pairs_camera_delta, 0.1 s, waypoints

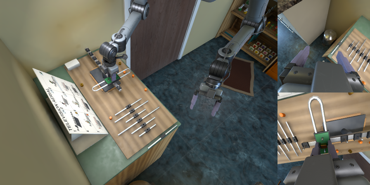R -158 -91 1039, -5 54 84, -60 -69 41, 28. L 311 84 862, -24 92 31, -94 -30 15, 94. Base. Camera 967, 4 -54 -84

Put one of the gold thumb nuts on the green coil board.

R: position x=+0 y=-6 z=-9 rotation rx=+0.3 ry=+0.2 rz=-0.7 | L: position x=+0 y=+0 z=-1 rotation rx=+0.5 ry=+0.1 rz=+0.2 | base forward=+1 left=+0 turn_left=+0.0
